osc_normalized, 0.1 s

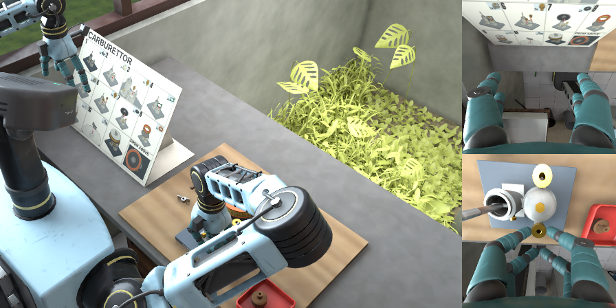R 363 -107 103, 0 -1 -100, 5 -100 1, 21, tips 18 -18 131, 19 18 131, -19 8 127, -19 -8 127. L 371 433 274, 0 0 -100, 0 -100 0, 112, tips 19 66 131, 19 -66 131, -19 -66 131, -19 66 131. Base. Camera -143 -593 1054, 55 48 -69, 69 -73 4

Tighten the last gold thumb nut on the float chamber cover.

[0.013, -0.023, 0.002, 0.000, 0.000, 0.356, 0.46, 0.000, 0.000, 0.000, 0.000, 0.000, 0.000, 0.000, 0.025, 0.009, 0.000, -0.025, 0.009, 0.000, 0.000, 0.000, 0.000, 0.000, 0.000, -1.00, 0.000, 0.000, 0.000, 0.000, 0.000, 0.000, 0.000, 0.000, 0.000, 0.000, 0.000, 0.000, 0.000, 0.000, 0.000]
